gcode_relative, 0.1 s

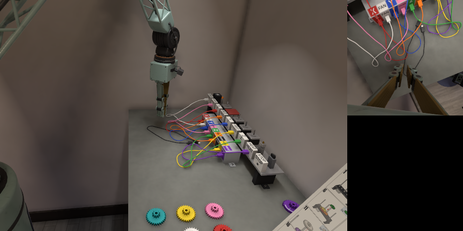R 772 -20 98, 0 0 -100, -98 -22 0, 13. Base. Camera -18 -588 573, 75 48 -45, 56 -82 8

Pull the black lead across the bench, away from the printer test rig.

G91 G1 X0.4 Y1.2 Z-16.2 A0.0 B0.2 C1.1 S12.9
